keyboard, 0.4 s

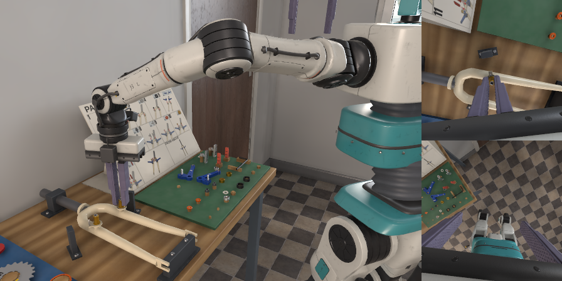R 325 43 1093, 0 100 0, 94 0 34, 128. L -222 434 685, 0 100 0, 99 0 -14, 12. Base. Camera 513, 0 37 93, 100 -1 0

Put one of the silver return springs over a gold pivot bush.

L> r5 z15
